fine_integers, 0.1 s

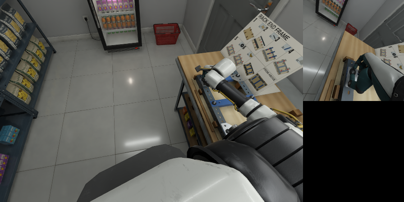R 410 -552 80, 0 0 -100, 86 -52 0, 8, tips 17 30 107, 18 62 108, 6 44 65, -10 42 58, -21 41 52. Base. Head -26 57. Camera 53 -36 709, 48 -23 -84, -44 -90 0
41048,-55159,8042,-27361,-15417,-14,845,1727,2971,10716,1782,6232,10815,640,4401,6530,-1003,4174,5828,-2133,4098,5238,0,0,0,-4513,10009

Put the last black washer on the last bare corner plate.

41097,-55172,7773,-27357,-15418,-15,0,1653,3203,10581,1867,5762,10612,638,4399,6540,-1017,4178,5844,-2097,4099,5232,1,4,5,-4513,10007
